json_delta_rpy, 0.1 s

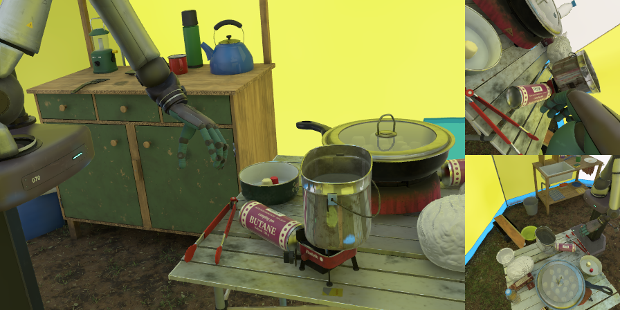R 346 262 165, 4 -35 -94, 99 10 1, 75, tips 15 2 125, 21 91 125, 4 91 126, -13 92 122, -28 93 107. Camera 851 -685 581, -38 85 -35, 92 38 -10

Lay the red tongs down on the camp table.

{}
